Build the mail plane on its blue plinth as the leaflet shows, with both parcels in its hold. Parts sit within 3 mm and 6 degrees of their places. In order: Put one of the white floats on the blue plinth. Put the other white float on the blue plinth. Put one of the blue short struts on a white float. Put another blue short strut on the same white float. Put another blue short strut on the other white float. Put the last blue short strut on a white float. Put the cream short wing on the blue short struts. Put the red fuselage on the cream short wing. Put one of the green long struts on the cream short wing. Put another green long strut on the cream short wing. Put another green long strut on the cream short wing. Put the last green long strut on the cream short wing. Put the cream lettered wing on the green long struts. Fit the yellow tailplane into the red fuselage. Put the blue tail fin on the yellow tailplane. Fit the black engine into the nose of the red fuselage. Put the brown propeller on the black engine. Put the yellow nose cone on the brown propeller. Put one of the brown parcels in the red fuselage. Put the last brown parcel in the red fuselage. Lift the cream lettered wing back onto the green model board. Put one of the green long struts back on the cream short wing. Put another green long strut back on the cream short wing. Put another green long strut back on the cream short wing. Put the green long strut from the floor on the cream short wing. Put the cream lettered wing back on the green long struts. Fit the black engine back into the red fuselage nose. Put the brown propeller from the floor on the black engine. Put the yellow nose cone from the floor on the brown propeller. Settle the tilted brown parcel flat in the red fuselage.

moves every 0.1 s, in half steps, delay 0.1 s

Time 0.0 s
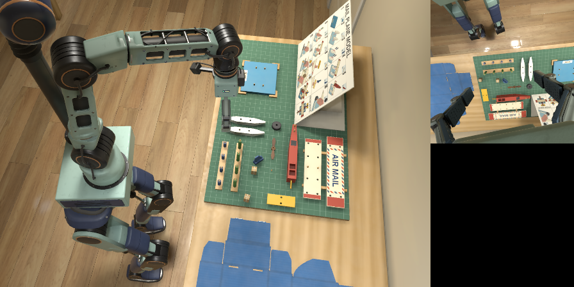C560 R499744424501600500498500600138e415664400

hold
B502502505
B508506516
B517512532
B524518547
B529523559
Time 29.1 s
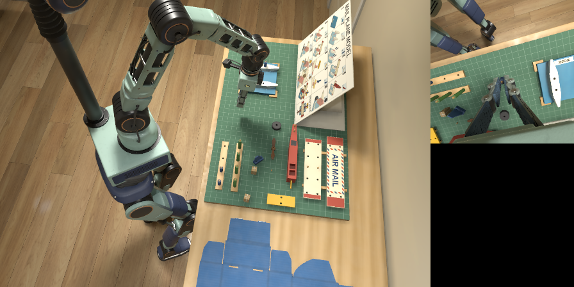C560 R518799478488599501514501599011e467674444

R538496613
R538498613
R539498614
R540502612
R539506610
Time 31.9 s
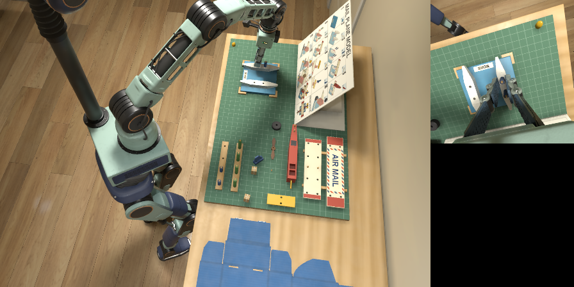C560 R535806528489599502514499599023e486700471

hold
hold
R501490502
R503474501
R500464493
R495464477
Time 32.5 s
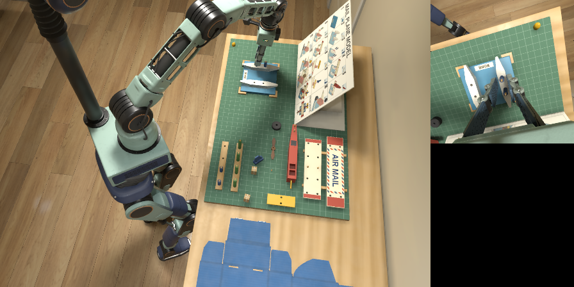C560 R536803528490599502514499599024e486699471

R484468451498500501508e486460462
R474474422
R465480400
R460486388
R459490387
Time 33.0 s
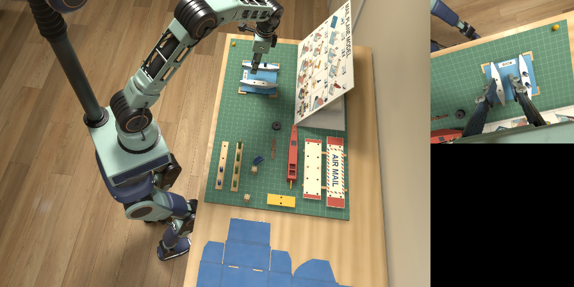C560 R529796509490599502514499599032e480686459

R460494384
R461494381
R463496385
R463498382
R463500382
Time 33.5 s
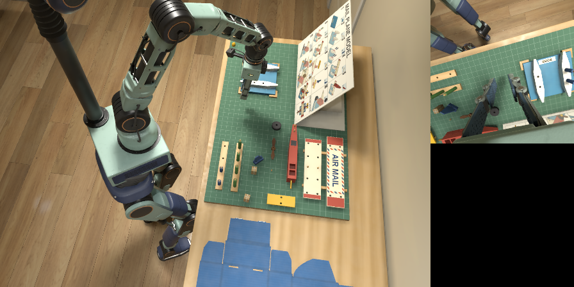C560 R517794474490599502514499599032e463671440

R463500382
R464502384
R467504384
R467506384
R468508381
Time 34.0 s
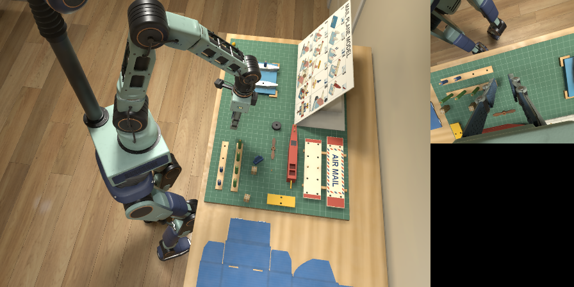C560 R508795444489599502515499599032e453667432

R468510381
R470516389
R473522397
R480528421
R488532453
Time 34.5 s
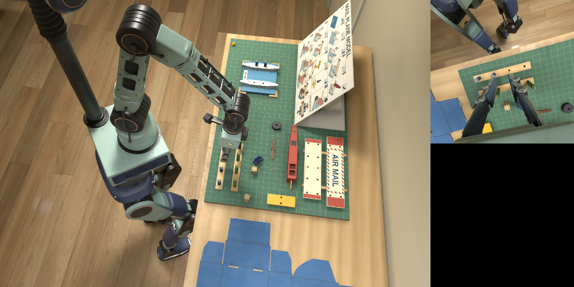C560 R500799414489599502515499599032e449666426

R494526483
R499512494
hold
hold
hold
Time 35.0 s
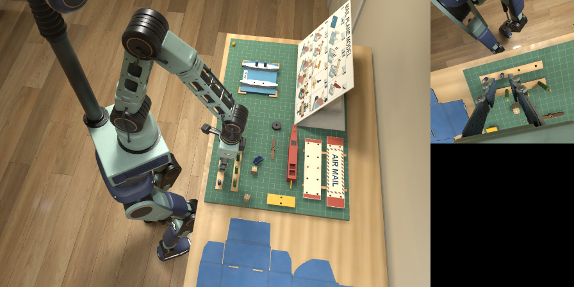C560 R498804410489599502514500599032e452667424

hold
R497522502
R494544501500502500500
R496546500
R496532500500500500476
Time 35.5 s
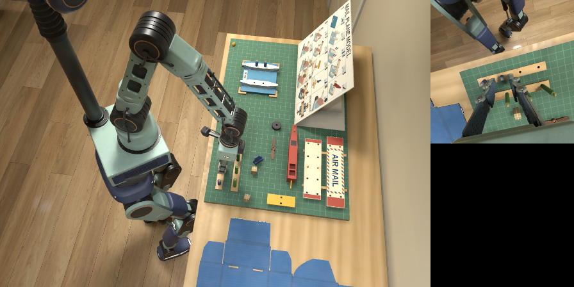C560 R498810410488599502515500599032e456668423

R497516502
hold
R500500500
hold
hold
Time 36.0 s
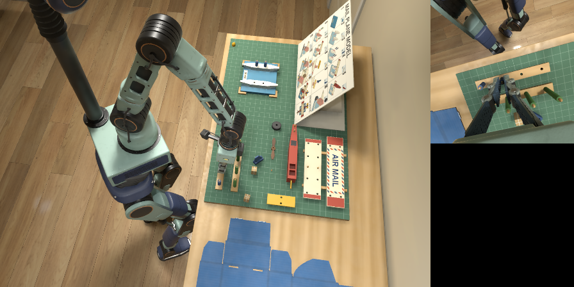C560 R497813411489599501515500599011e460670422

R500498500500500500496
R501484502
R500468507
R502462534
R507464566
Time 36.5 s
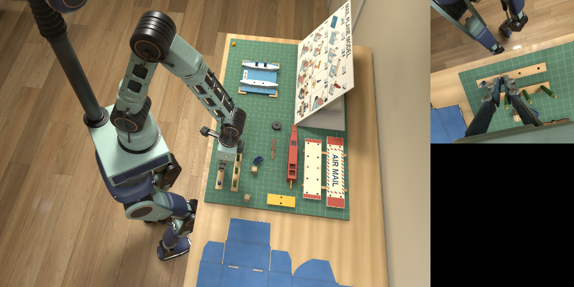C560 R497808412489599501515500599011e457668423

R518470595
R526476613
R532482619
R538486620
R543488621
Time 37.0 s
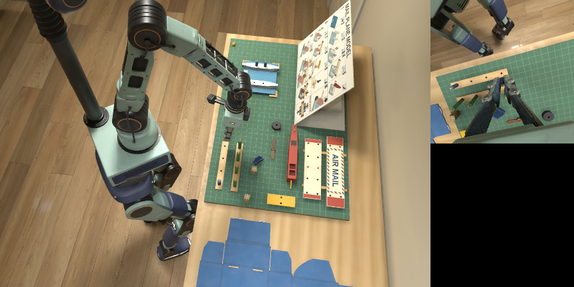C560 R504801440489599501515501599011e453667431

R549490620
R553492615
R558494615e554528531
R561496613
R563498607
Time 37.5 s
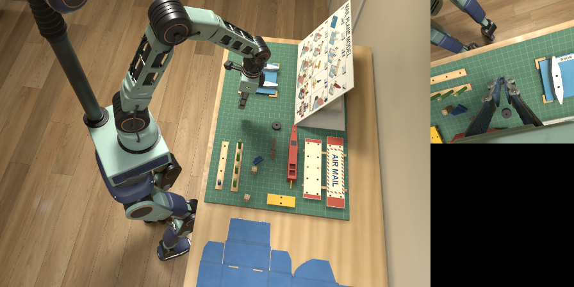C560 R518799472488599501515501599011e465672440

R568500608
R570504605
R569510594
R560516576
R540522546
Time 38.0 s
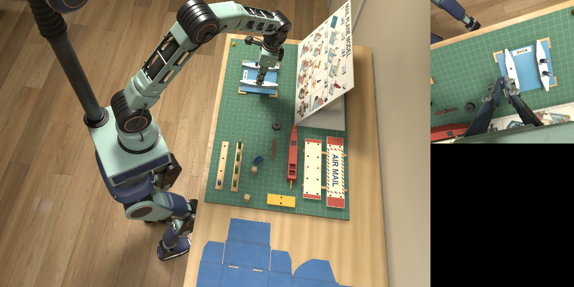C560 R537800500488599501515501599011e481686454

R521526520
R509518506
hold
hold
hold
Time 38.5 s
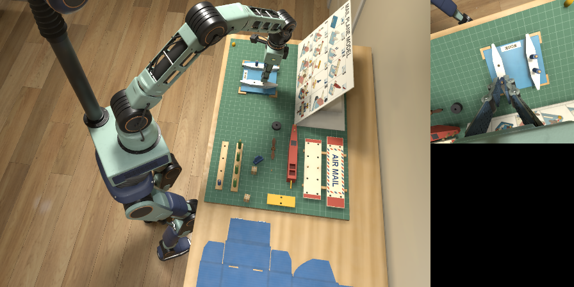C560 R541804505489599502515500599011e486692459

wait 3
R502502499
R502506499
R500510500
R500512500
R500512500
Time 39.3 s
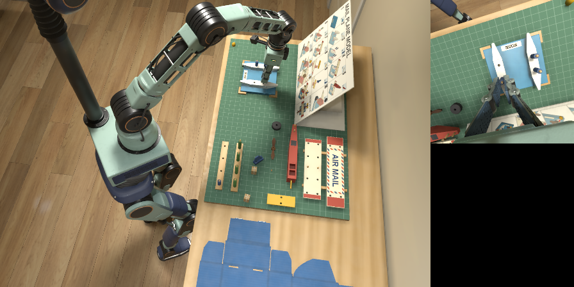C560 R541805505489599502515500599011e487693459

R500508500502500499500
hold
R500500500
hold
hold
R500500500500500500513
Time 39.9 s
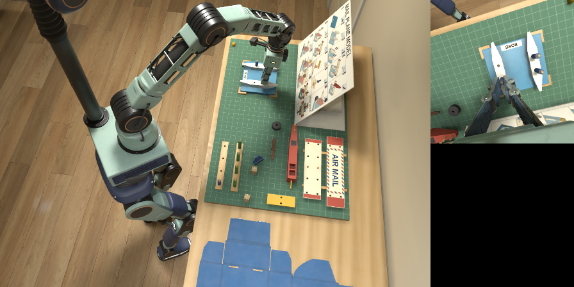C560 R541807505489599502515499599011e487693459

hold
hold
hold
hold
hold
R502490499
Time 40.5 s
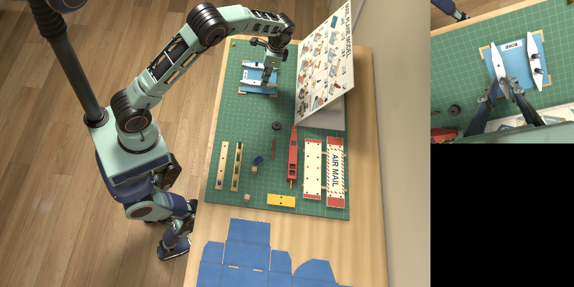C560 R541807505489599502515499599024e487693459

R504472500
R499460491
R490460476
R478464448500500500508
R464468417
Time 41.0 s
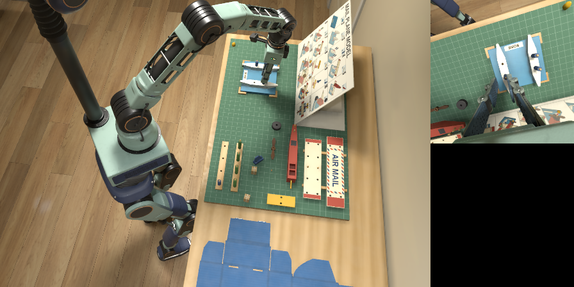C560 R540798501490599502515499599024e484689456

R453474395
R448480387498500501500
R449486386
R449490386
R449494381
